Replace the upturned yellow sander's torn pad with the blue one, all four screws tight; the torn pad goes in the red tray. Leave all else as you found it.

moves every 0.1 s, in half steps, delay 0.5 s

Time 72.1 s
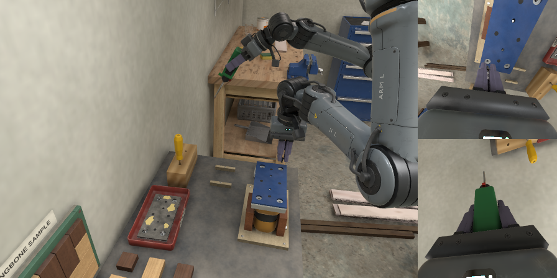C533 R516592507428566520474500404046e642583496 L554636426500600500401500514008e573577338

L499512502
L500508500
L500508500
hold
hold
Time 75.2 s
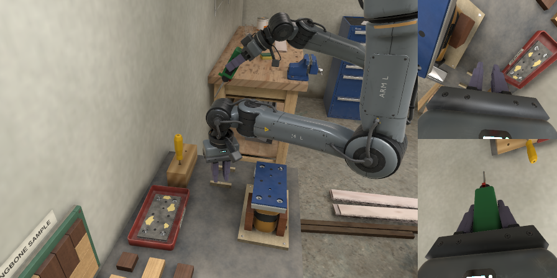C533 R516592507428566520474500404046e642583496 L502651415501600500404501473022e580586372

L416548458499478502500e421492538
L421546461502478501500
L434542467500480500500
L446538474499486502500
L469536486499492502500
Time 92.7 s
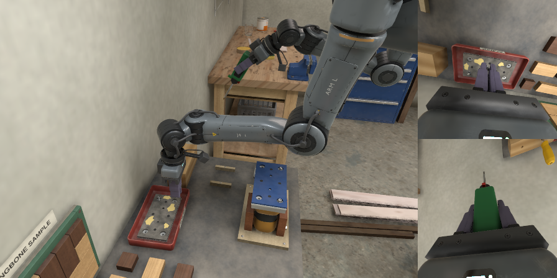C533 R525598517430566527464500407046e649589493 L478661417499600500485500401008e559592391

L586460457
L584460456
L585458459
L583458458
L580460459
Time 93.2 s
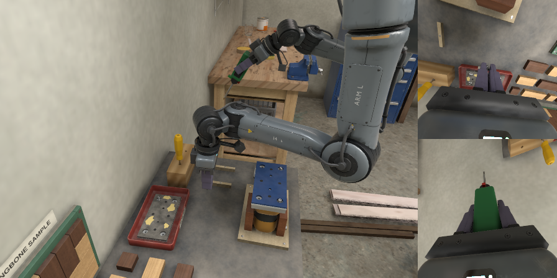C533 R525598517430566527464500407046e649589493 L502649410499600500485500401008e575591367

L571466463
L551484475
L530500486
L512504495
L502502496
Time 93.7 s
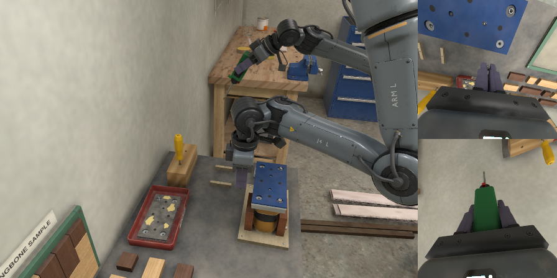C533 R525598517430566527464500407046e649589493 L523638399500600500485500401008e586583348

hold
hold
hold
hold
hold
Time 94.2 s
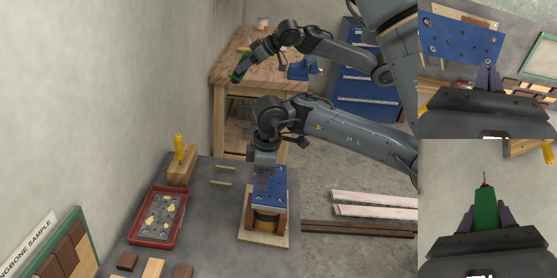C533 R525598517430566527464500407046e649589493 L533635395500600500485500401008e595575339

L501514503
L501528503
L501530503
R500498500 L497524501
L498516499
L500510500
L500510500
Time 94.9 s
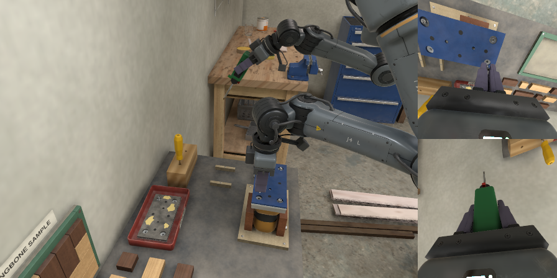C533 R525598517430566527464500407046e649589493 L533638394500600500485500401008e597575341

L500508500
L500504500
hold
hold
hold
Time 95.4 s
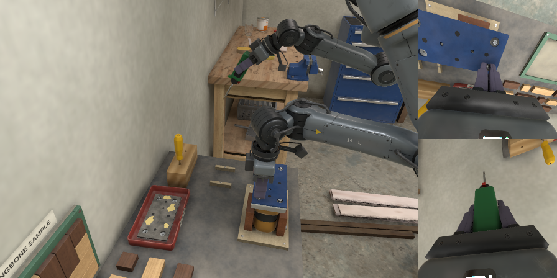C533 R525598517430566527464500407046e649589493 L533643395500600500485500401008e604577351

L499500502500500500514
hold
hold
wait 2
L500500500
L500492500
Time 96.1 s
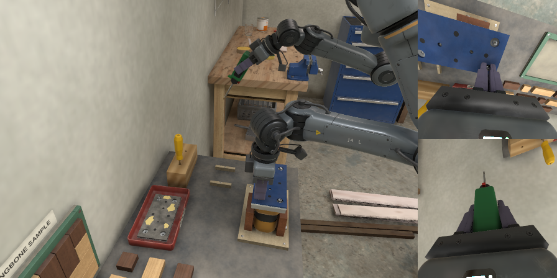C533 R525598517430566527464500407046e649589493 L533644395500600500485500401008e604578352

L500478500
L486474504500504500500e447500450
L468486515500510500500
L447506528500516500500
L429526537500520500500
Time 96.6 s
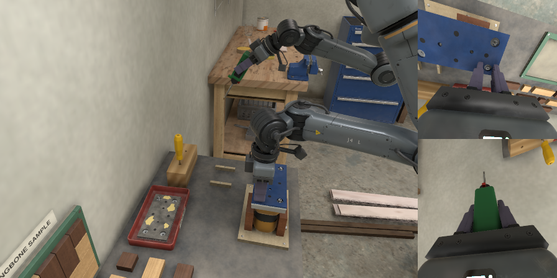C533 R525598517430566527464500407046e649589493 L533644395500600500485500401022e604578352

L417536542500524500500
L413540545501524498500
L411540544500524500500
L414538543500526500500
L415538541500526500500
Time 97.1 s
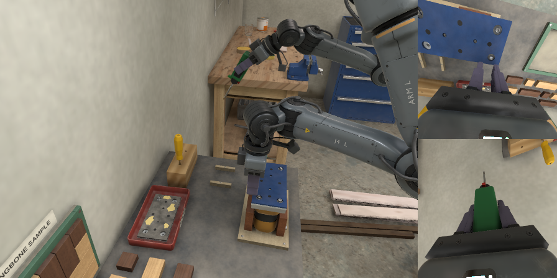C533 R525598517430566527464500407046e649588493 L527641398500600500478500402022e592580347

L414540543501524503500
L414540543501524503500
L414538543499526502500
L412538542499526502500
L412538542502524501500
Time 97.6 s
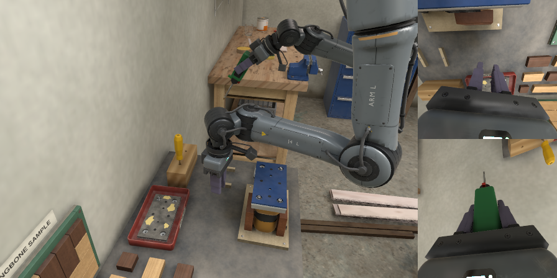C533 R525598517430566527464500407046e649588493 L501652410501600500454500411022e575592374

L413538540502524501500
L413538540499524502500
L421538538499522502500
L434536531499520502500
L456534520501514503500
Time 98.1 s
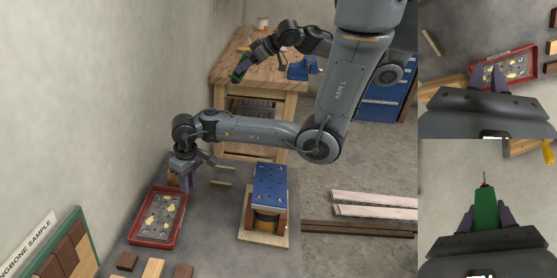C533 R525598517430566527464500407046e649588493 L480662421500600500436500423022e560592390

L479536509
L495528502500500500500
L500512500
hold
L501500498
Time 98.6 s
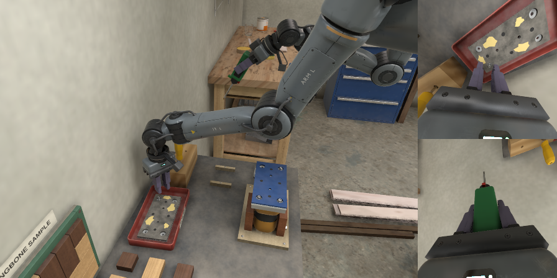C533 R525598517430566527464500407046e649588493 L457674432500600499420500440022e533583404

hold
hold
hold
hold
L498514499
